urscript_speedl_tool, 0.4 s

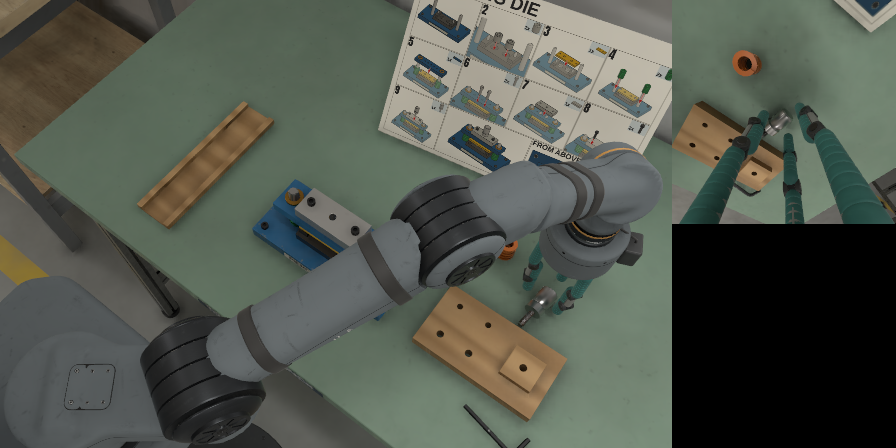R 288 928 391, 0 100 0, 71 1 70, 48. Camera 970, -4 88 48, 100 4 0

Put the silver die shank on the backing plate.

speedl(in_tool([0.000, 0.000, 0.047, 0.00, 0.00, 0.00]), a=5)
rq_move(159)
